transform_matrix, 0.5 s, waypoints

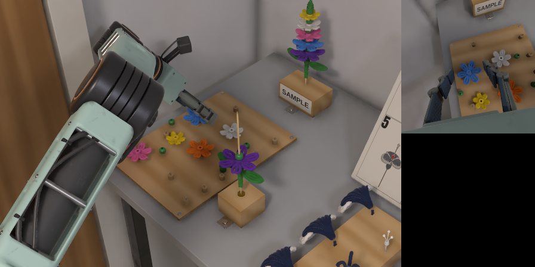R 777 109 43, 53 -21 -82, -36 -93 0, 75. Base. Camera -152 -437 919, 65 38 -66, 46 -89 -6
matrix: 0.763 -0.364 0.534 0.777 -0.296 -0.931 -0.212 0.109 0.574 0.004 -0.819 0.043; gripper: 0.075
base: 0.000 0.000 0.000

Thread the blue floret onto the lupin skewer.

matrix: 0.764 -0.363 0.534 0.776 -0.295 -0.932 -0.211 0.109 0.574 0.004 -0.819 0.033
